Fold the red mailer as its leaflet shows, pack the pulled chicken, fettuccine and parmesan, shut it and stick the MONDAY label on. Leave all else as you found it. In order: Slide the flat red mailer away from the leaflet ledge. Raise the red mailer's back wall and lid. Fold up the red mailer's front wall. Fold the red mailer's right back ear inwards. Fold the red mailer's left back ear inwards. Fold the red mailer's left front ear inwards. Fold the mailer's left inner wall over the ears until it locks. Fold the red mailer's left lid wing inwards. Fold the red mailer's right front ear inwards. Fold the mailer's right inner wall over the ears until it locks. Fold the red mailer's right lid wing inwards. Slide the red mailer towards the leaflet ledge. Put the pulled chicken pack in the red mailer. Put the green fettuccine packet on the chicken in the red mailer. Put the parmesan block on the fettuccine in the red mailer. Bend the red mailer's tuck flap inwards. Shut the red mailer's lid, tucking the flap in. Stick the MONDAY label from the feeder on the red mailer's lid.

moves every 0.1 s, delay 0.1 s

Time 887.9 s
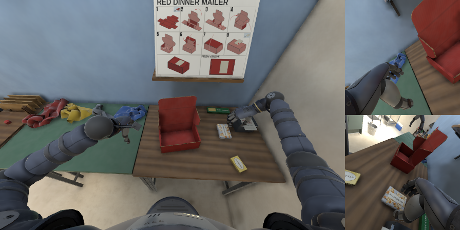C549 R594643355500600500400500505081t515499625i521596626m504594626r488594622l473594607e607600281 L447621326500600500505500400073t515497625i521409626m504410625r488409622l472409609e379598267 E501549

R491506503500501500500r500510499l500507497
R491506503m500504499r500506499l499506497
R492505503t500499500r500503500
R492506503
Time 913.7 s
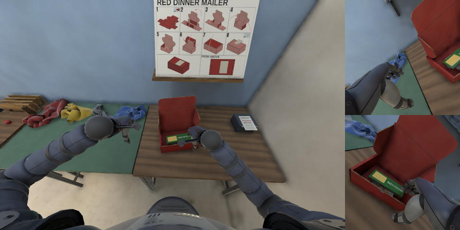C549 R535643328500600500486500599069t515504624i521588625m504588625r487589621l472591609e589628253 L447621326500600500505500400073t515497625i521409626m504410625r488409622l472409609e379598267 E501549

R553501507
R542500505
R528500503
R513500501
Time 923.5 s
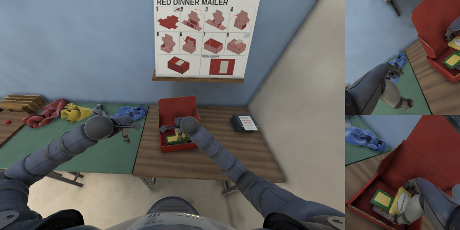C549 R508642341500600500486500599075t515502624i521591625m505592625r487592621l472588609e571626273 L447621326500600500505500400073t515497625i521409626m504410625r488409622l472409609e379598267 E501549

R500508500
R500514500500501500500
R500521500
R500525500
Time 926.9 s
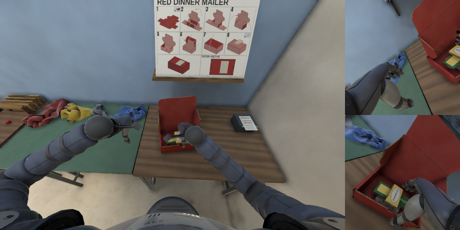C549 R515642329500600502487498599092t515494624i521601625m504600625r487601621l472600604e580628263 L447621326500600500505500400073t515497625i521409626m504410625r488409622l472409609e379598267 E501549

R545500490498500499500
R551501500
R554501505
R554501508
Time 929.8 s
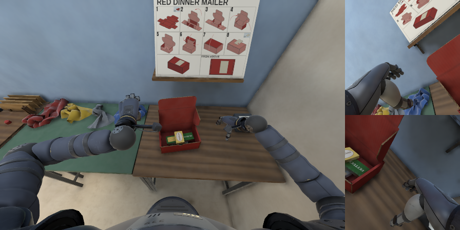C549 R571642343500600500477500597092t515494624i521601625m504600625r487601621l472600604e617607251 L460597345490575566510567426073t515497625i521409626m504410625r488409622l472409609e387591285 E501549

hold
hold
L505499502501500500500t500497500i500502500m500503500r500503500l500504501
L511499504t500489500i500510500m500512500r500512500l500512501
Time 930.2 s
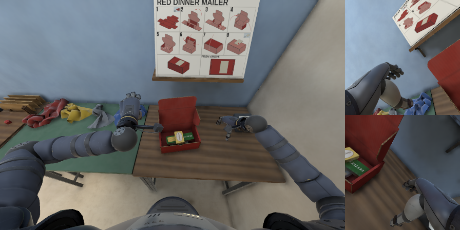C549 R571642343500600500477500597092t515494624i521601625m504600625r487601621l472600604e617607251 L461597346491574567510567427072t515497625i521409626m504410625r488409622l473411609e388592286 E501549

L521498508502500500500t500489500i500511500m500512500r500512500
L528498511503500501500t500489500i500511500m500512500r500512500l500507499
L533497513504500501500t500491500m500505500r500505500l500500499e533508522
L533497513504500501500t500497500i500505500m500504500r500505500l500503500e533505521
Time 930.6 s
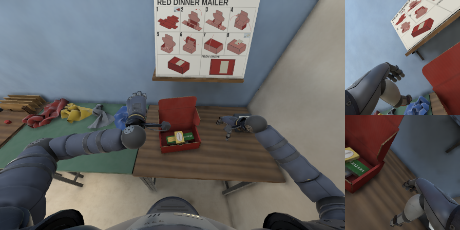C549 R571642343500600500477500597092t515494624i521601625m504600625r487601621l472600604e617607251 L470596350490572569510570429046t516485625i521422626m504424625r488423622l473422610e399595294 E501549

L532497512504500500500t500497500i500504500l500503500e533505518
L531498511504500500500e531504516
L528499509503500500500t500492499i500505499m500503500
L525501507t500498500i500502500m500501500
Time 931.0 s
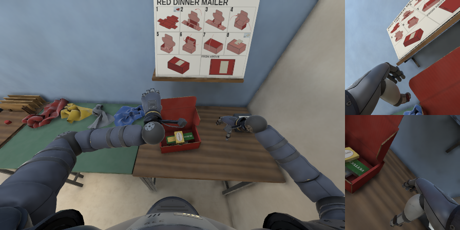C549 R571642343500600500477500597092t515494624i521601625m504600625r487601621l472600604e617607251 L483595355489568573510574433039t516480625i521426626m505426625r488426622l473424609e412597301 E501549

L522502506i500499500
L521502505i500498500
L521502505
L520502505e520499506
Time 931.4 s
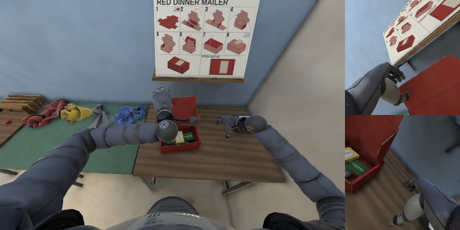C549 R571642343500600500477500597092t515494624i521601625m504600625r487601621l472600604e617607251 L493596357489567573510574434036t515478625i521427625m505427625r488427622l473424609e422599303 E501549

L518505505e516499505
L514508504t500501500
L509510502
L505507502
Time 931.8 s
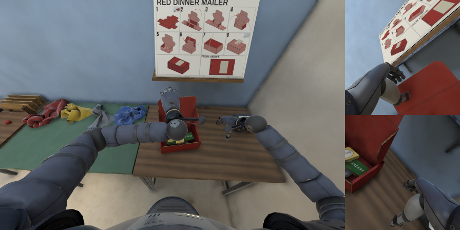C549 R571642343500600500477500597092t515494624i521601625m504600625r487601621l472600604e616607251 L500599359489567573510574434037t515479625i521427625m505427625r488427622l473424609e427599304 E501549

L502504501
hold
hold
hold
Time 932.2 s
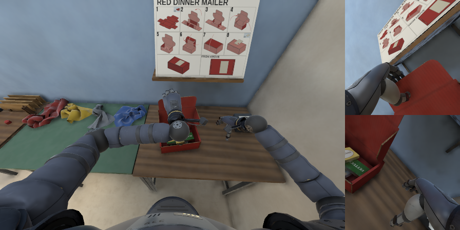C549 R571642343500600500477500597092t515494624i521601625m504600625r487601621l472600604e617607251 L501600360490567573510574434037t515479625i521427625m505427625r488427622l473424609e428600304 E501549

Lt500494500i500505500m499505500r500505500l500504500
L500500499501500500500
L500500499502500500500t500495500i500505500m500505500r500505500l500504500
L500501498502500501500t500495500i500505500m500505500r500505500l500504500
L500501498502500501500t500495500i500505500m500505500r500505500l500505500
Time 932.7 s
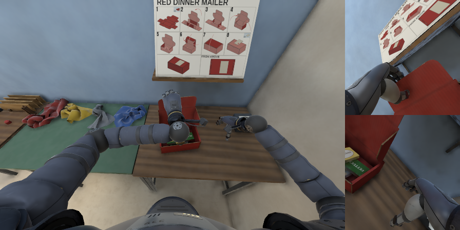C549 R571642343500600500477500597092t515494624i521601625m504600625r487601621l472600604e617607251 L501600359489566575509576435024t515473625i521433625m504434625r488433622l472430609e428600304 E501549

L500501498502500500500t500495500i500505500m500505500r500505500l500505500
L500502498502500500500t500496500i500505500m500505500r500505500l500499500
L500502498502500500500t499495500i500505500m500505500r500505500l500499500
L500502499502500500500t499501500i500501500m500505500r500505500
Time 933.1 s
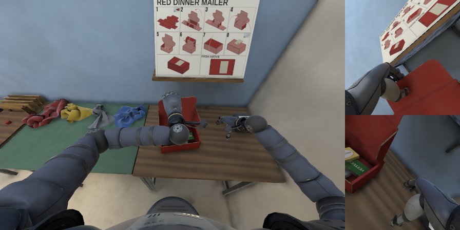C549 R571642343500600500477500597092t515494624i521601625m504600625r487601621l472600604e617607251 L501600359489563577509578438013t515468625i521438626m504440625r488439622l472430610e428601304 E501549

L500502499502500500500m500505500r500506500
L500502499502500500500m500505500r500500499
L500502499502500501500m500505500r500499499
L500503499502500501500t500495499i500503499m500501499r500502499
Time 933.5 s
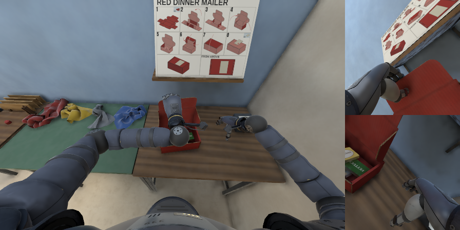C549 R571642343500600500477500597092t515494624i521601625m504600625r487601621l472600604e617607251 L501601358489561579508579440012t515469625i521438626m504446626r488441621l472430610e428601304 E501549

L500502499502500500500t501487496i499507498m500502498r500501500
L500502499t502480494i499510497m501504498r500502499l500502499
L499502500501500500500t502480493i499510496m501505497r500503499
L499501500t502482494i500510497
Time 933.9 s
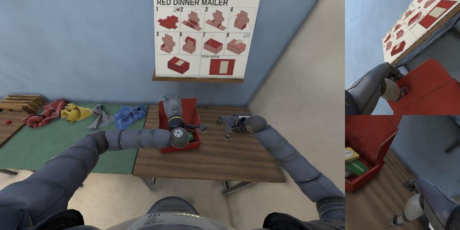C549 R571642343500600500477500597092t515494624i521601625m504600625r487601621l472600604e617607251 L501601358489559580508581441006t515465624i521441624m504446625r487442621l472431609e428601303 E501549

Lm500505497l500502500
Li500508498r501503499
hold
L500501501
L499504503
L499508504
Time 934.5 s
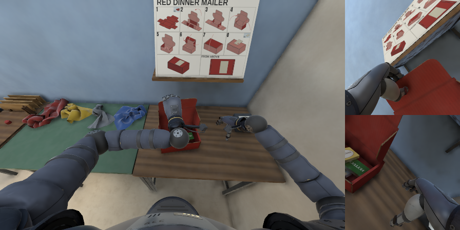C549 R571642343500600500477500597092t515494624i521601625m504600625r487601621l472600604e617607251 L501601358489559580508581441005t515465624i521442624m504446625r488443621l472432609e427601303 E501549

L499513505
L499518506e498502498
L499522506502500501500t502488495i499509497m500507497r500503499l501503500
L499523505504500501500t502492497m501509496r500505498l500501500
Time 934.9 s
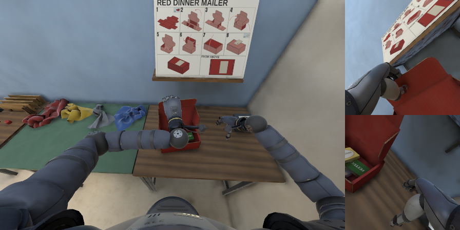C549 R571642343500600500477500597092t515494624i521601625m504600625r487601621l472600604e617607251 L501605360489558580508581442000t515457621i521443624m504444625r488442622l472433609e427602303 E501549

L499522503504500501500
L499518502504500501500t501496499i500507498m501511495l500501500
L500511502
hold
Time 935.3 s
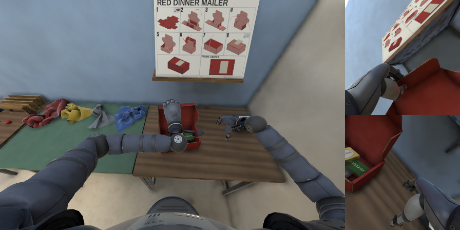C549 R571642343500600500477500597092t515494624i521601625m504600625r487601621l472600604e617607251 L501611360489553584507585448000t515458622i521444624m505444626r488444621l473434609e427605301 E501549

hold
hold
L499506502501500500500
L499510503504500500500
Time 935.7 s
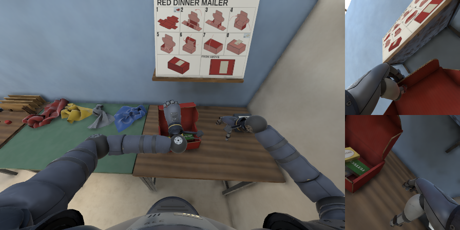C549 R571642343500600500477500597092t515494624i521601625m504600625r487601621l472600604e617607251 L501611360489552585507586449000t515458622i521444624m504445625r488444621l473435609e427605301 E501549

L499515505508500501500m500511495
L499519505511499501500
L499521505513499502500
L499520504513500502500e508506498
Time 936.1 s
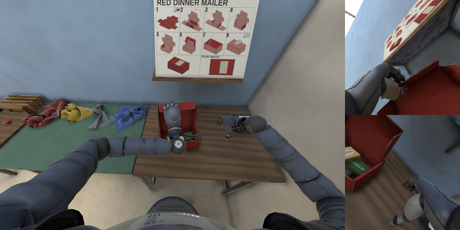C549 R571642343500600500477500597092t515494624i521601625m504600625r487601621l472600604e617607251 L501616362487540591506592460000t515460623i521445624m503445626r488445620l473435609e429608299 E501549

L499517503510500501500e506503499
L499513503505500500500m501509496r500501500e505503498
L499510502501500500500
hold
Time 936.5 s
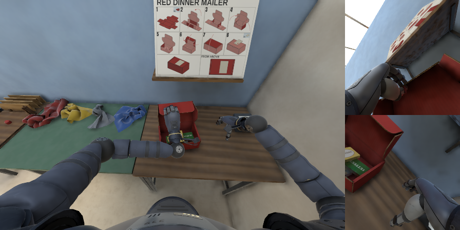C549 R571642343500600500477500597092t515494624i521601625m504600625r487601621l472600604e617607251 L500619363487527595504596474001t515460623i521444624m503443626r488445620l473435609e431608299 E501549

Li499505498m501511494
hold
L500505500t501493498i500504499m501509496
L500504498497500499500t500498499i500501499m501503499r500501500
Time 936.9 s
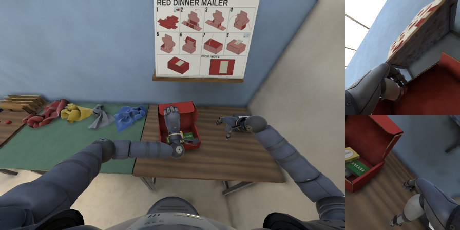C549 R571642343500600500477500597092t515494624i521601625m504600625r487601621l472600604e617607251 L500620363487526596503596474002t515460623i521444624m503443626r488445621l473435609e431608299 E501549

L500504496495500499500t500501500i500499500m500499500r500499500l500499500
L500503492493500499500t500502500i500498500m500498500r500498500l500497500
L501501489491500498500t500503500i500498500m500498500r500497500l500496500
L501500488490500498500t500504500i500498500m500498500r500497499l500495500
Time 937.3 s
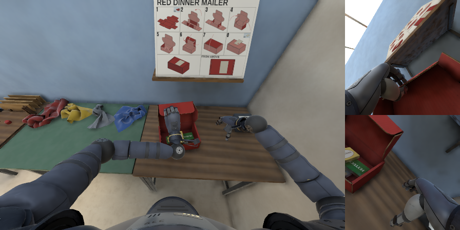C549 R571642343500600500477500597092t515494624i521601625m504600625r487601621l472600604e616607251 L501620360487532594504595468009t515463623i521440625m503439626r487442621l473433609e430609298 E501549

L501499488491500498500t500514501i500489500m500488499r500490500l500489500
L501499488491500499500t500523500i500481499m501486498r500485500l500488500
L501498488490500499500t500515501i500482499m501486498r500489501l500492500
L501498488490500498500i500488499m501493499r501490500l500499500
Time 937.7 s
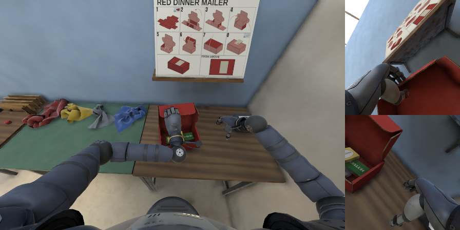C549 R571642343500600500477500597092t515494624i521601625m504600625r487601621l472600604e617607251 L501620355487545588506589455041t515481624i521424625m504425625r487428621l473421609e428610297 E501549

L502498487490500498500i500501501m500499500r501492500l500501500e500506494
L502497486488500498500i500505501m500502500e501510491
L502495484485500498500i500506501m500504501e503510491
L502495483482500497500r499502500e506514487
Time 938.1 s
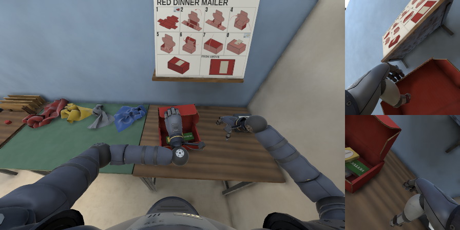C549 R571642343500600500477500597092t515494624i521601625m504600625r487601621l472600604e617607251 L502619348489559580508580441047t515483624i521420625m504421625r488419621l473421609e429613293 E501549

L503494482479500497500i500503500m500503500r499503500e510513487
L503492482478500497500m500503500r500503500
L503488485480500497500m500504500r500502500
L503478492483500498500
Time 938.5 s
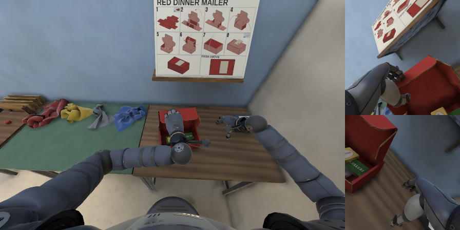C549 R571642343500600500477500597092t515494624i521601625m504600625r487601621l472600604e617607251 L504617340492581558511559420045t515483624i521424626m504422626r488422621l473421609e434617290 E501549

L503467499486500498500m500503499
L503462505488500498500i500499500
L503464512490499498500m500499500e533495506
L503474527494499499500m500498500e529497503
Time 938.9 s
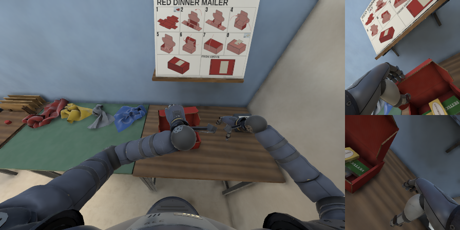C549 R571642343500600500477500597092t515494624i521601625m504600625r487601621l472600604e617607251 L505602340495592539513540409044t515483624i521423625m504425625r487423621l473421609e445614294 E501549

L503485540497500500500m500498500e512488511
L502491538e500483515
L500494528
L500498514
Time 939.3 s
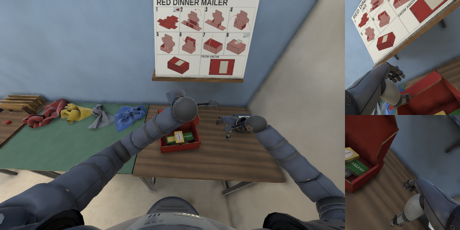C549 R571642343500600500477500597092t515494624i521601625m504600625r487601621l472600604e616607251 L506598353495593536513536408045t515483624i521423625m504424625r487423621l473421609e448609299 E501549

hold
hold
hold
R494499501499499503500t500504500i500496500m500496500r500495500l500484505 L499503502
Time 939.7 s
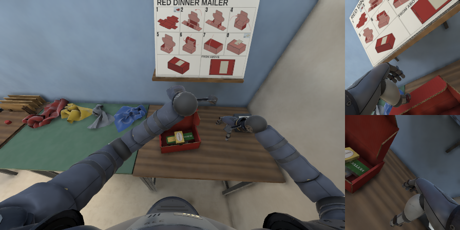C549 R571642343500600500477500597092t515494624i521601625m504600625r487601621l472600604e617607251 L506597356495593537513537408045t515483624i521423625m504423625r487423621l473421609e448608299 E501549

R487499503499497507500t500512500i500488500m500488500r500488500l500475505 L499507505
R478497505499494513500t500512500i500488500m500488500r500487500l500479503 L498513508
R471496507498493517500t500511500i500489500m500488500r500488500l501486500 L498518508498500500500
R467495508497492520500t500511500i500488500m500488500r500488500l500487500 L499520505495500499500
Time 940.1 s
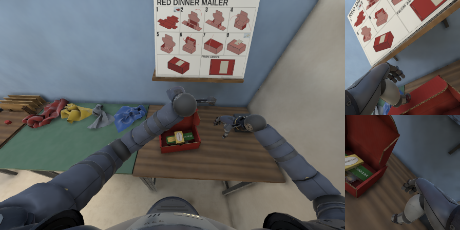C549 R564641344487599498472498596068t515505625i521588625m504589625r487588621l472576609e614609253 L506601358495593537513537408045t515483624i521423625m504423625r487423621l473421609e447610298 E501549

R465496508497491520500t500511500i500488500m500488500r500488500l500494500 L500521501491500498500
R468496507498493517500t500510500i500488500m500488500r500488500l500495500 L501523499486500498500
R472497504499495513500t500510500i500488500m500488500r500488500 L500523499482500498500e506500500
R477499501500497508500t500510500i500488500m500488500r500488500 L500521502482500498500e501495505
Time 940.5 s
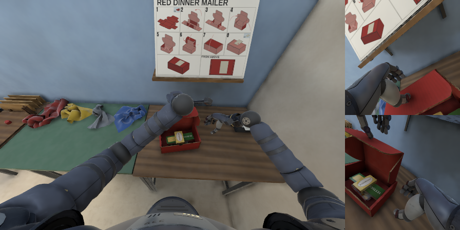C549 R549639347462592492462493592040t515518625i521573626m504573625r487573622l472566609e608613258 L506610358497598521514521403044t514482624i521423625m504423625r487423621l473421609e449611296 E501549

R482500499t500511500i500494500m500495500r500495500 L499518504485500498500e497492508
R484500498t500505500i500495500m500495500r500496500 L499511503492500498500e497495505
R485500498t500505500 Lt501501500
R488500498t500504499i500496499m500498499 L500501500500500500500
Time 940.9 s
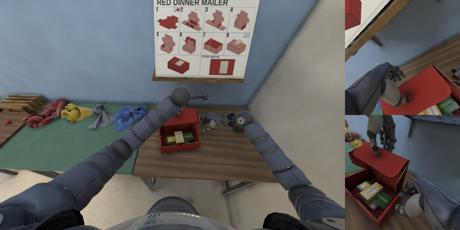C549 R541639347458590491461491592020t515528625i521563626m504564626r487564622l472565609e605615259 L506616358500600503514503401044t514483624i521423625m504423625r487423621l473421609e448609299 E501549

R492500499t500510497i500494498m500497499 L500501500t501501501
Rt500501500i500501500m499500500 L500503497
L501505493t502500501
R500500500m500501500 L502508486
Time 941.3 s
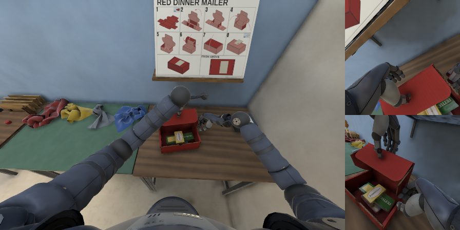C549 R538639347458590491461491592012t515534624i521560625m504562625r487563622l472565609e604616260 L506616357500600503514503401045t515484625i521423625m504423625r487423621l473421609e448610298 E501549

Ri500502501 L502510481502500501500
L502512478t501500500
L503511478502500500500
L503512478502500500500
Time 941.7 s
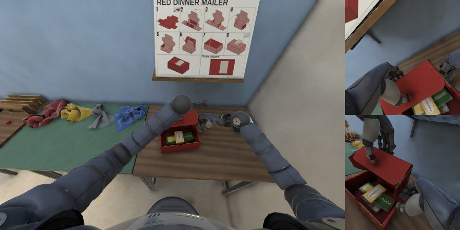C549 R538639346458590491461491592016t515532625i521562626m504562625r487563622l472565609e604616260 L507620349499600504514504401045t516483625i521423625m504423625r487423621l473421609e447614294 E501549

Ri500501500 L503514479502500500500i500501500
L502512484502500501500t500499499
L501509489502500501500
L500506494501500500500r500503500l500503500
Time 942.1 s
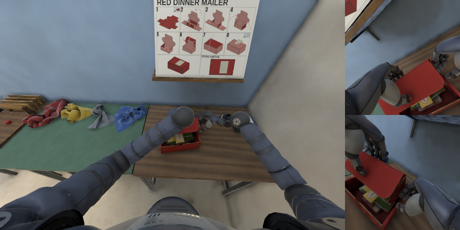C549 R539639347458590491461491592016t515532625i521562626m504562625r487563622l472565609e604616260 L508624342499600507514507401049t516486625i521422626m504422625r487423621l473421609e446618290 E501549

Lt500492500i500503500r500505500l500505500
Lt500490500i500504500m500502500
Ri500501500 Lt500490499r500501500
Li500504499m500503500r500501500l500501500
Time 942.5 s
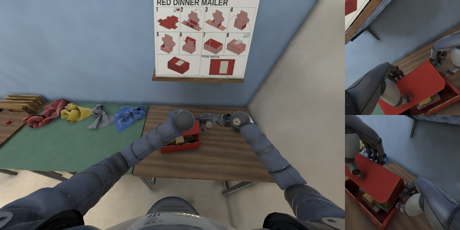C549 R539639346458590491461491592016t515532625i521562626m504562625r487563622l472565609e604616260 L508625341499600508514508401045t516483625i521423626m504423625r487425622l473425609e446619289 E501549

Lm500502500l500501500
hold
L500502500501500500500t500497500i500502500m500501500
Ri501500500 L500505497504500501500t500498500
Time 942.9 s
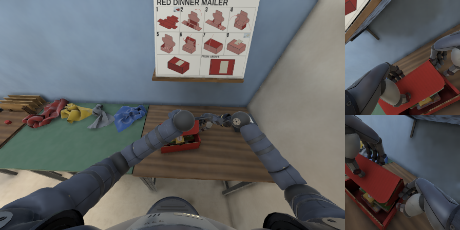C549 R538639346458590491461491592016t515532625i521562625m504562625r487563622l472565609e604616260 L508625341499600508514508401043t516482624i521424625m504423625r487425622l473426609e446619289 E501549

R502500501 L500510493509500502500t500499500
R510499502 L501517489514499502500i500501500e485509489
R521497504 L501522486519499502500t500499500
R535496506i499500500 L501524485522500503500
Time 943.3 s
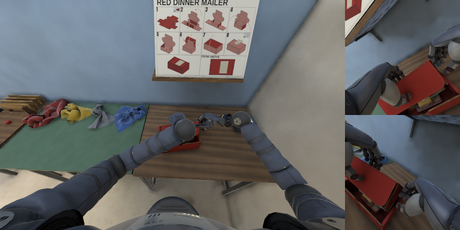C549 R541639347458590491461491592016t515532625i522562625m504562625r487563622l472565609e606615259 L509630338497597523514523404044t516483624i521424625m504424625r487426622l473426609e441622285 E501549

R542495507 L502523486522501503500
R536496506 L502519489519500503500
R523497504 L501514492514500502500
R510499503 L500508496508500501500
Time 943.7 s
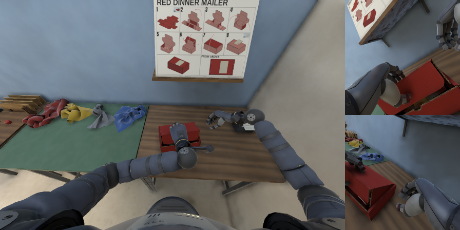C549 R556637349458590491461491592016t515532625i521562625m504562625r487563622l472565609e612610258 L509637334493587549512550414044t516484624i521424625m504424625r487426622l473426609e437625279 E501549

hold
Li499500500
Lt499499500
L500502499502501500500
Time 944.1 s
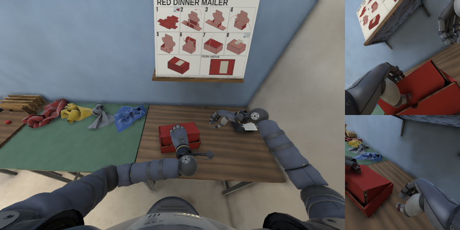C549 R558637350458590491461491592016t515532625i521562625m504562625r487563622l472565609e612610258 L509638333492585553512553416045t516484624i521424625m504424625r487426622l473426609e437626278 E501549

L500504495506501501500
L501505491508501501500m500499500
L501504489500500500500i501500500e500502497
L501503489490500499500e503501498
